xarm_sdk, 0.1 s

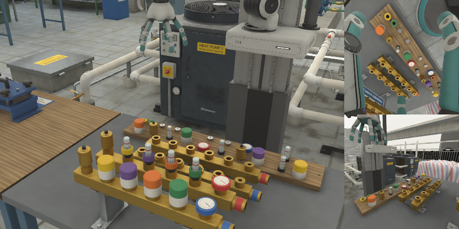R 439 -259 372, 0 0 -100, 0 100 0, 158, tips 0 -90 147, 85 -28 147, 53 73 147, -53 73 147, -85 -28 147. Base. Camera 1520 390 712, -78 -43 -45, -49 87 0
arm.set_servo_cartesian([438.9, -259.2, 371.9, 180.0, -0.1, -180.0])
arm.set_gripper_position(850)
arm.move_thumb(0.0, -89.8, 146.7)
arm.move_index(85.5, -27.9, 146.7)
arm.move_middle(52.8, 72.8, 146.7)
arm.move_ring(-52.8, 72.8, 146.7)
arm.move_little(-85.5, -27.9, 146.7)
base.move(0.0, 0.0, 0.0)

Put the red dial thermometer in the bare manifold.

arm.set_servo_cartesian([439.4, -255.6, 370.2, 180.0, -0.1, -180.0])
arm.move_thumb(0.0, -87.8, 146.7)
arm.move_index(83.5, -26.9, 146.7)
arm.move_middle(51.8, 71.8, 146.7)
arm.move_ring(-51.8, 71.8, 146.7)
arm.move_little(-83.5, -26.9, 146.7)
base.move(-0.1, 0.2, 0.0)
